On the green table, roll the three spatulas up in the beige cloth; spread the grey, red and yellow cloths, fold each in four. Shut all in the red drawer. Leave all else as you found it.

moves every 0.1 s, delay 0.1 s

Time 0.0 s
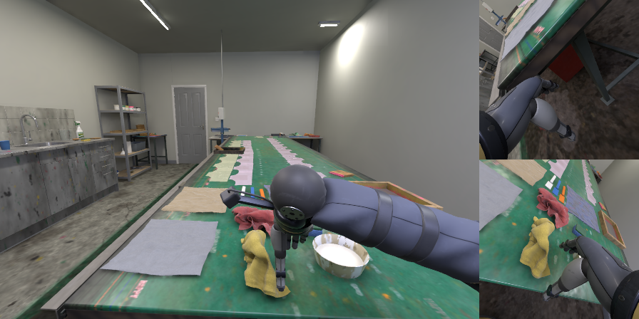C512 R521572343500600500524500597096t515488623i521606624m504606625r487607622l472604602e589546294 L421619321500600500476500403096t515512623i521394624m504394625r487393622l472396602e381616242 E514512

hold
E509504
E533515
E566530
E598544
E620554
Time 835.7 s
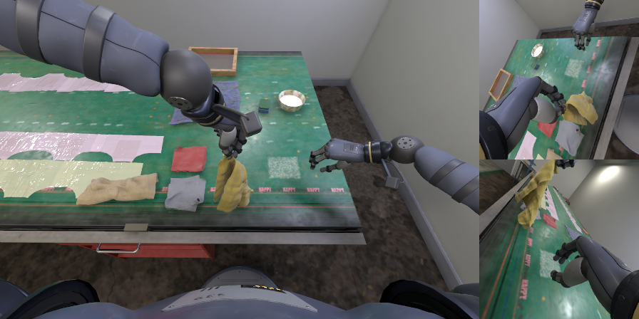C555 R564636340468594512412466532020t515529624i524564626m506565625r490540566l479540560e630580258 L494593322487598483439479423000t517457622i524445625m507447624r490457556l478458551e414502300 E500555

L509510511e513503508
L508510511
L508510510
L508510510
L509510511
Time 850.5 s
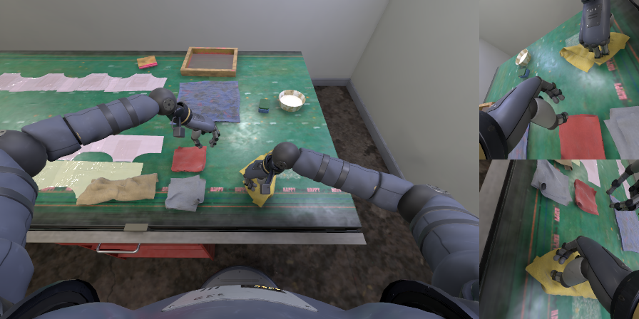C555 R516659332521597489414524546020t515530625i524565625m506564625r490540567l479540560e598600291 L469638366492600497407492463026t515474624i524433625m506432625r490460566l479461559e396573305 E500555

R510500498
R510500498
R510500497
R510500498
R510500498m500500501
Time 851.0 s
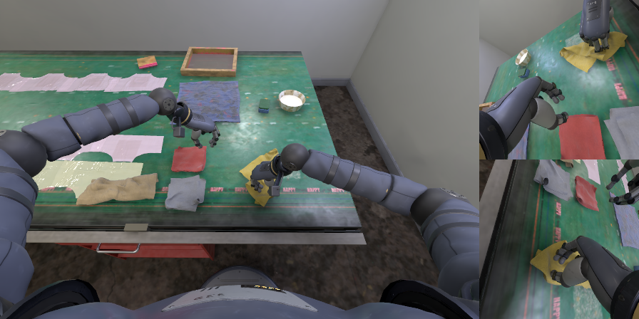C555 R522659331521597489414524546020t515530624i524565625m506564625r490540567l479540560e603599288 L469638366492600497407492463026t515474624i524433625m506432625r490460566l479461559e396573305 E500555

R511500498i500499500
R511500497
R511500497
R510500498
R510500498
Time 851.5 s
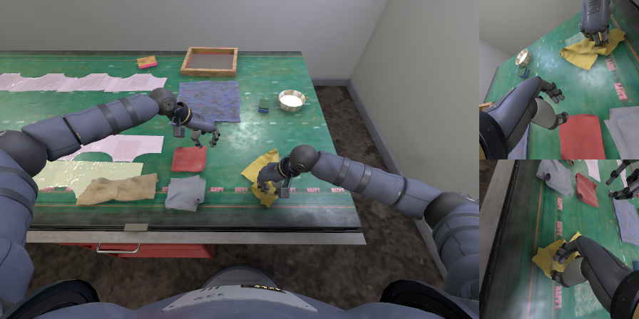C555 R528658329521597489414524546020t515530625i524564625m506565626r490540567l479540560e607597285 L469638366492600497407492463026t515474624i524433625m506432625r490460566l479461559e396573305 E500555

R510500498m500500499
R510500498
R510500498
R509501497
R507501498
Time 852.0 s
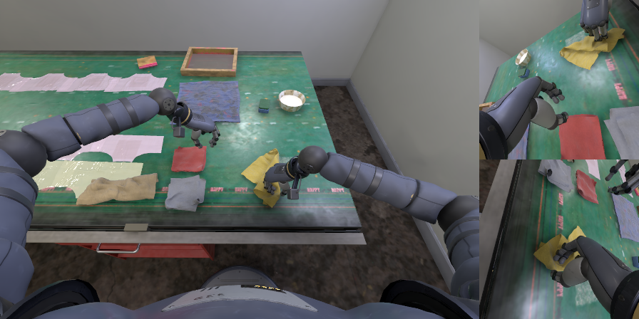C555 R533658328521597489414524546020t515530625i524564625m506565625r490540567l479540560e611595282 L469638366492600497407492463026t515474624i524433625m506432625r490460566l479461559e396573305 E500555

R505501499
hold
hold
hold
Rm500499501 L503500498500504500500t500499500i500501500
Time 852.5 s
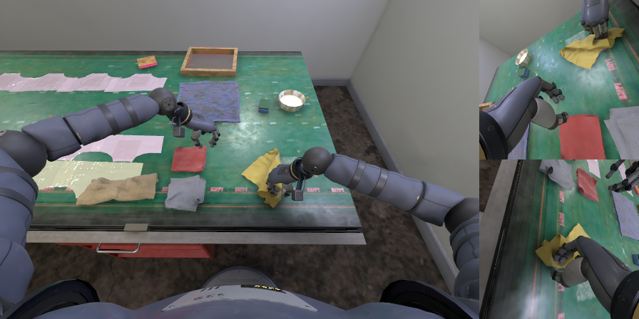C555 R535658328521597489414524546020t515530625i524564625m506565625r490540567l479540560e613594281 L469638366492600497407492463026t515474624i524433625m506432625r490460566l479461559e396573305 E500555

R500501500i500501500 L506500496500509500500t501492498i500504499m500503499r500500498l500499499
R501502500 L510501494500514501500t500499500i500501500m500501500r499500500l500499500
L512502493499517501500t500492498i499504499m500504499r500500499l500500499
L513502492499517501500t499501501i500500501m500502501r500500501l500500501
L513503493500516500500t500497500i500502500m500502500r500499500l501500500
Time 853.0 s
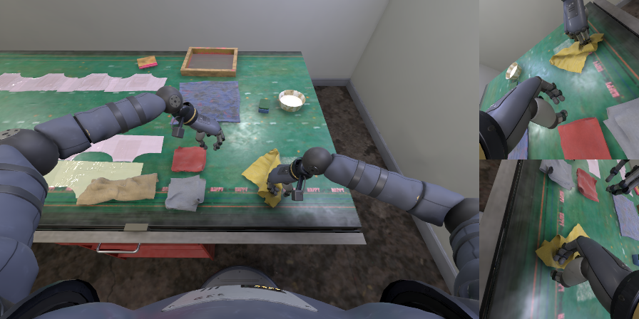C555 R535659328521597489414524546019t515530625i524564625m506564626r490540567l479540560e613595281 L474639364491600498402490485017t515468623i523436625m506435624r490460565l478461559e400574308 E500555

Rm500501500 L513504493500516500500t500503502i501499501m500500501r500500501l500500501e513501507
L512504493500514501500t500502501
L514504494500512501500i500499500
L514506494500511500500
R501502499i501502501 L514506494500510500500
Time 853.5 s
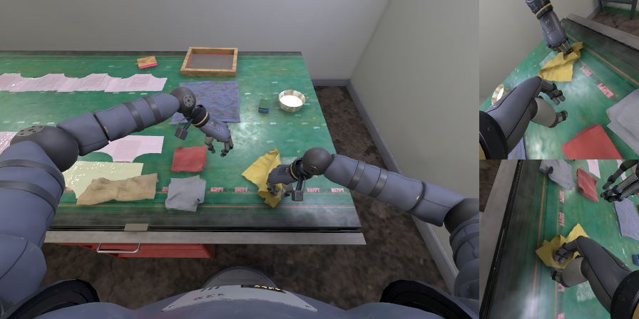C555 R535659328521597489414524546019t515530625i524564625m506564625r490540567l479540560e613595281 L481641360490599501401490512020t515470625i524436626m506436625r490460566l478461560e407576311 E500555

L513506494500508500500
L513506494500506500500
L514507494500505500500
L514507495500503500500
L514508495
